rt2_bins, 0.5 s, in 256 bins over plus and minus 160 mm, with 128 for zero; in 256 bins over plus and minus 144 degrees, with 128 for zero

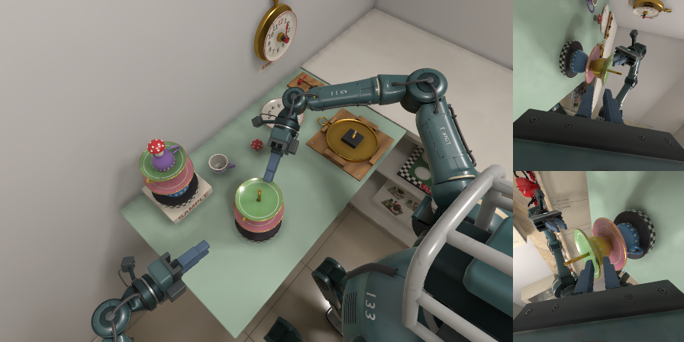R 451 -66 953, -32 81 -49, 17 -46 -87, 18. L 433 178 962, -4 -97 -26, -1 -26 97, 18. Base. Camera 229 232 1608, 34 -38 -86, -73 -68 1

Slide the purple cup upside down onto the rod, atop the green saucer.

0 136 106 142 128 128 128 214 116 102 151 143 125 130 181 128 128 128
